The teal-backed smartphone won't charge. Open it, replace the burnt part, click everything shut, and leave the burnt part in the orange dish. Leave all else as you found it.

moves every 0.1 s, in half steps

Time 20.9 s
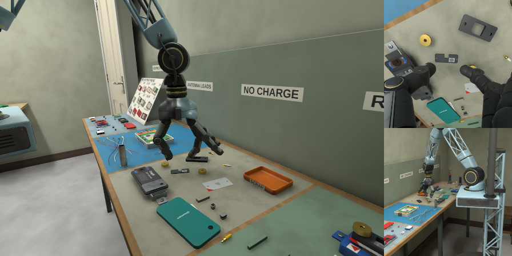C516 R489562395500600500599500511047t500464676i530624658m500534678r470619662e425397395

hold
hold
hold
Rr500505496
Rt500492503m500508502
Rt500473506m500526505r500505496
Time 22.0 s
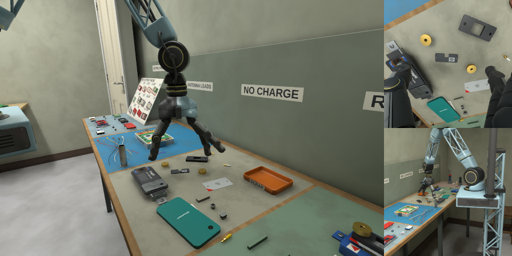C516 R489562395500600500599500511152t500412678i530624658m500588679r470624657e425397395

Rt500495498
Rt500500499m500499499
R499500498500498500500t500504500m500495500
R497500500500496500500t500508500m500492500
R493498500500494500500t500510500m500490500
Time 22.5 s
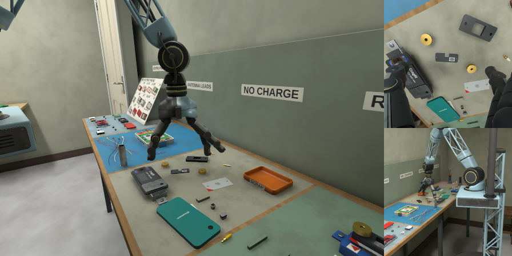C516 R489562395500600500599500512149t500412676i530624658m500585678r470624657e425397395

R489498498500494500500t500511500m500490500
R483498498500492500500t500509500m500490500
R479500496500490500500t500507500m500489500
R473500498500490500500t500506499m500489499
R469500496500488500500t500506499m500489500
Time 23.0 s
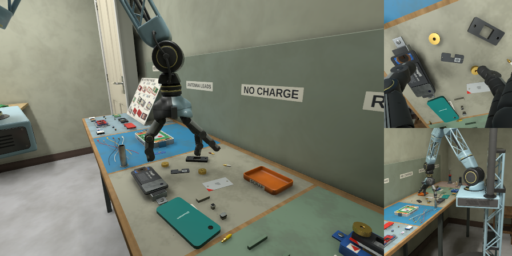C516 R485562395500600500598500520120t500425677i530624658m500568678r470624657e422395394

R462500493500486500500t500507499m500489500
R460500493500486500500t500508499m500489500
R457500492500486500500t500508500m500488500
R456500495500486500500t500508500m500488500
R458500494500484500500t500509500m500488495
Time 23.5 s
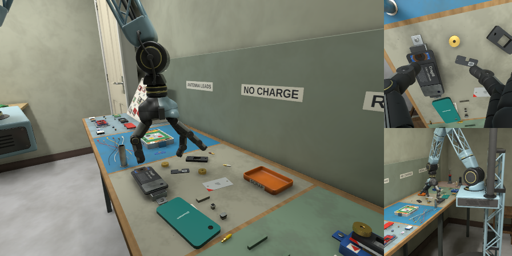C516 R474562393501600500595499532093t500435676i530624658m500552678r470624657e418392391

R457500492500484500500t500509500m500488490
R457502492500486503500t500510500m500489486
R461502494501486502500t500510500m500490486
R465502496500488500500t500509499m500490491
R471502494500488500500t500510495m500490496
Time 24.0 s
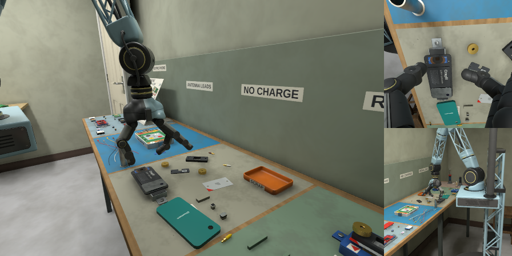C516 R464562392501600500590499544062t500448676i530624658m500533661r470624657e413389387

R475502496498490501500t500511489m500490499
R479502496500490503500t500511485m500489500
R484502499500492500500t500511486m500489500
R492502499500494500500t500510491m500495500
R494502499500496500500t500508496m500496500
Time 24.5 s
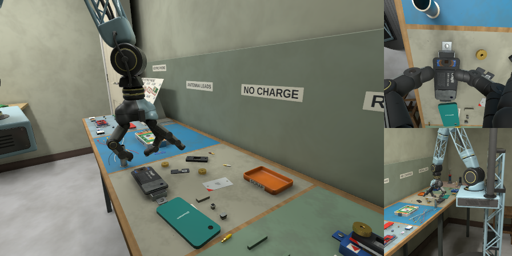C516 R459563391500600500586500551030t500465658i530624658m500519660r470624657e412388387

R496502498t500506500
R499502498500498500500t500505501
R500500500t500506501
Rt500506500
Rt500506500
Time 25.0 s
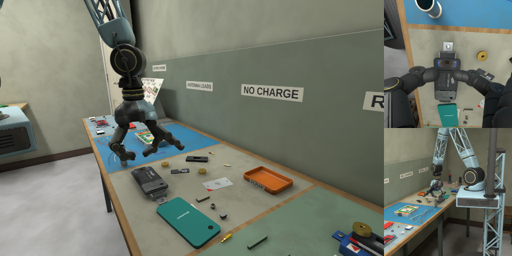C516 R459563391500600500585500552020t500474658i530624658m500517660r470624657e412388386

Rt500506500
Rt500505500
R499510498504500499500t500501499m500497499
R499526498510500500500t500504497i500498502m500491496r500496503e532512476
R500538497516502501500t500502500i500501499m500500499r500500499e550520463
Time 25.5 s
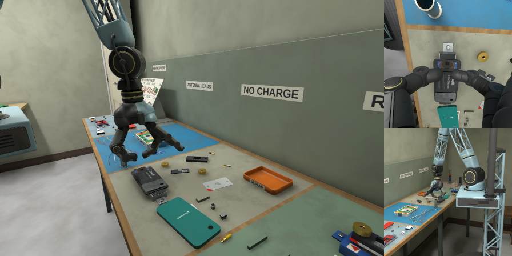C516 R459565391500600503585498552012t500479658i530624658m500515659r470624658e415389384

R502544499516502501500t500502500i500501499m500502501r500501499e557524450
R499538498512500499500e552524446
R499526498
R500512500
hold
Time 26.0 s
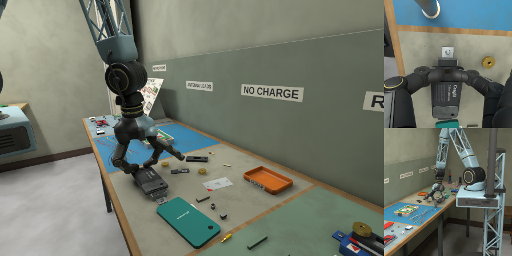C516 R459573391501599510585494552012t500481657i530623658m500516660r470625657e425394376

hold
Rt500500501m500499500
Rt500504501m500495500
hold
Rt500504501m500495500
Rt500504501m500495500
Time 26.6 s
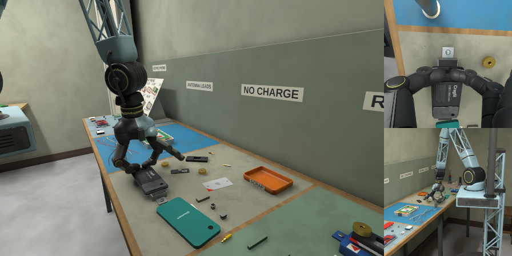C516 R459573391501599511585494552003t500485657i530623658m500512660r470625657e425394376

Rm500498500
Rt500499500
Rt500501499i500500499m500495497r500498502
Rt500503497i500497503m500491494r500493506
Rt500506496i500493506m500488493r500493506
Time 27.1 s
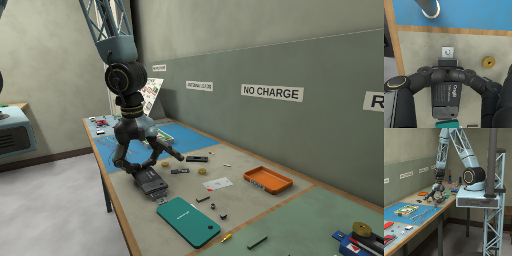C516 R459573391501599511585494552002t500486657i530620661m500511660r470621660e425394376

R500494500500502500500i500492506r500492506
R500476500i500491507r500492506
R507454500500506497500i500493505m500488493r500492506
R520434497499514488500i500493505r500492505
R536426495500522480500i500496503r500492505
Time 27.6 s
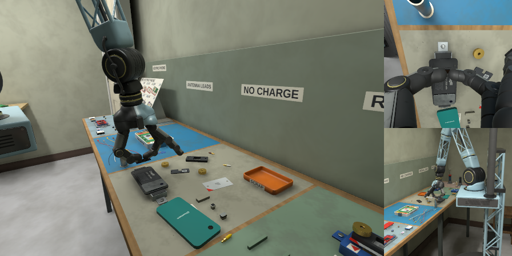C516 R462563390507599510589490545001t500486658i530609669m500511660r470609669e416389377

R551432492501524474500i500496502r500492505
R566444488502526473500i500499501r500492505
R578456487502526473500r500492505
R586462485504528475500
R596466485506528478500
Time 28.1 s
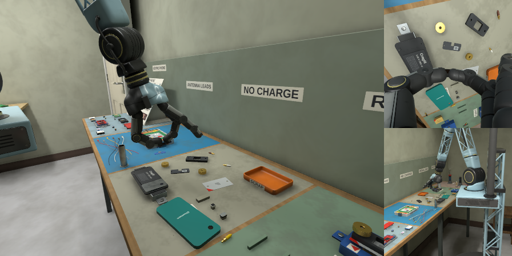C516 R481550387530595508592469523001t500486658i530606672m500511660r470599675e404384376

R605472484507530482500
R608478484509528488500
R609484486508528494500
R611490482509528496500
R611496484508528497500
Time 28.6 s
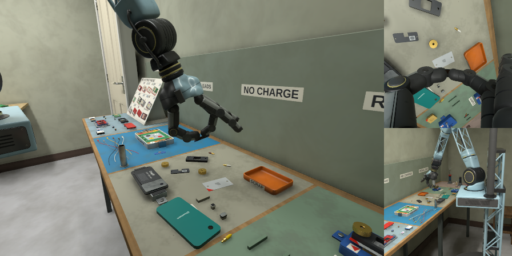C516 R509546382539592506592461497001t500486658i530606672m500511660r470598675e413388378

R611500482509528498500
R611504484510528503500
R611510482510530510500
R608516484509530516500
R604522485507528520500
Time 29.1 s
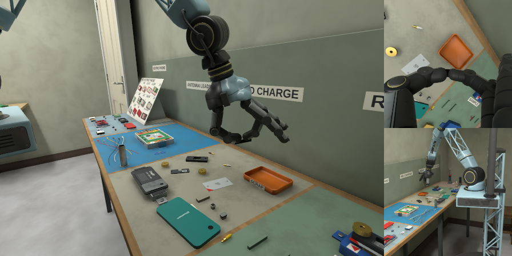C516 R536548378532595505591471471001t500486658i530606672m500511660r470598675e431399387

R592528486506526521500
R576534488503526520500
R557538492503522518500
R535538496501518512500
R518530494501512504500
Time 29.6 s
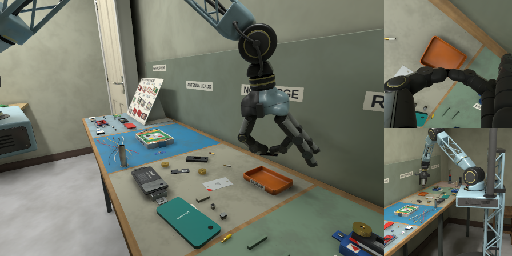C516 R551557375517599503587487453001t500486658i530606672m500511660r470598675e450418396

R506516498
hold
hold
hold
R500516500e506512508
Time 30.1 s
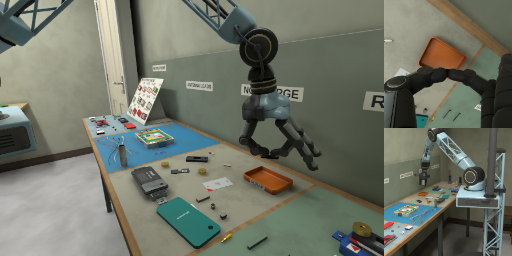C516 R552558375517598503586486452001t500486658i530606672m500511660r470598675e451419396

R503536498e516522508
R506560498e527532502
R506566498e531536494
R503562498
R501548502
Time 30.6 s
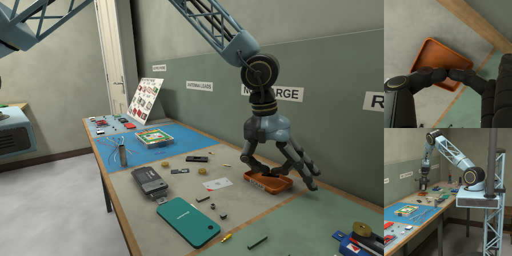C516 R553573375517598503586486452001t500486658i530606672m500511660r470598675e457427396

R498528501
R499514498
R499504498
hold
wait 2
Rt500503498i500501499m500494497
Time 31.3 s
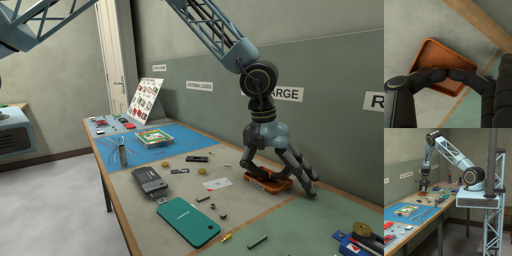C516 R553576375517598503586486452001t500486658i530606672m500511660r470598675e459429396

Rt500501500i500501500m500499500
Rt500499500m500501500
Ri500501499
Rt500498500m500502500
Rt500496500i500507495m500505500r500510494
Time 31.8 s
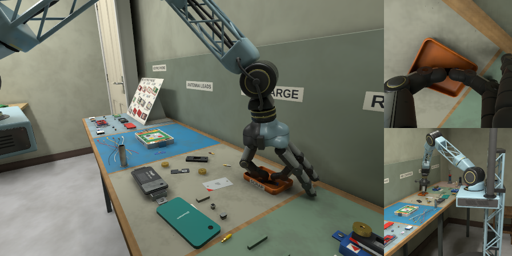C516 R553576375517598503586486452003t500485658i530605672m500512660r470598675e459429396

Rt500494500i500513491m500506500r500515491
Rt500496500i500514490r500516490
Ri500512490r500515490
Ri500507494r500512491
Ri500505496r500509492
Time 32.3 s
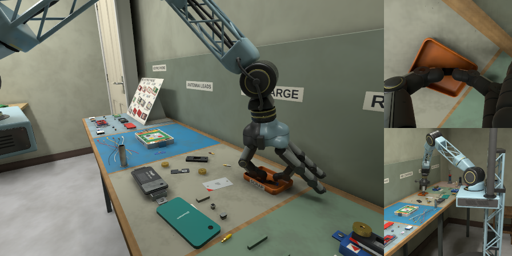C516 R553576375517598503586486452014t500480658i530619662m500517661r470619662e459429396

R500498500r500506495
Ri500504496r500504497
hold
hold
R500480500m500499499r500501499
